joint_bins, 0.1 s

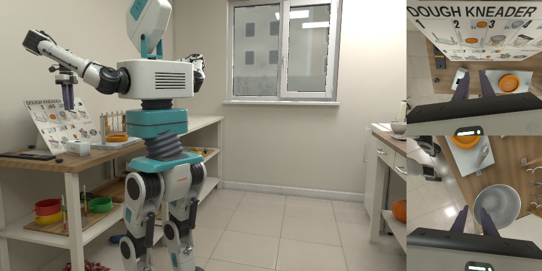R joints 124 46 -124 96 -71 77 -45, 502 -271 1033, 9 -1 -100, 100 -4 9, 36. L joints 132 44 -125 98 -60 84 82, 461 247 1084, -1 -1 -100, 62 -78 1, 28. Torso joints 390. Base. Camera -1151 855 1189, 71 -69 -16, -70 -72 0

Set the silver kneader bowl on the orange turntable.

128 128 128 127 128 128 128 73 131 140 128 127 123 136 149 56 128 128 128 128
